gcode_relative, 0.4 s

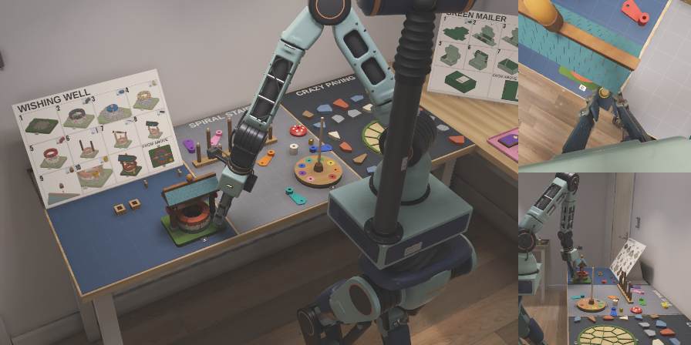R 281 375 858, 22 21 -95, 68 -73 0, 21. Base. Camera -831 871 1957, 69 -38 -62, -48 -88 0

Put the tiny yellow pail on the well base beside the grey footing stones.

G91 G1 X2.4 Y2.4 Z-2.7 A0.0 B0.0 C0.0 S17.1
